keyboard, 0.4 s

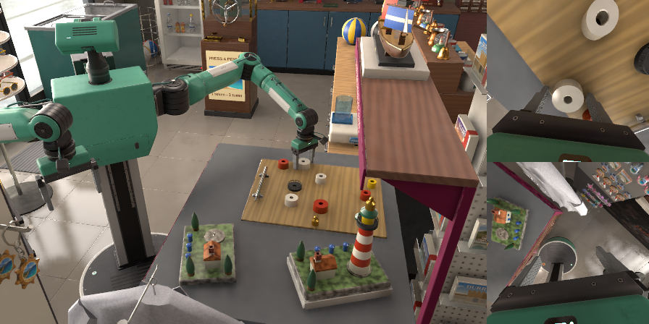R -439 613 830, 1 100 0, -82 1 -58, 110. L 235 930 1464, 0 100 0, -81 0 -58, 75. Base. Camera 954, -1 53 85, 100 2 0

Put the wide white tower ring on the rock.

L> r2 x23
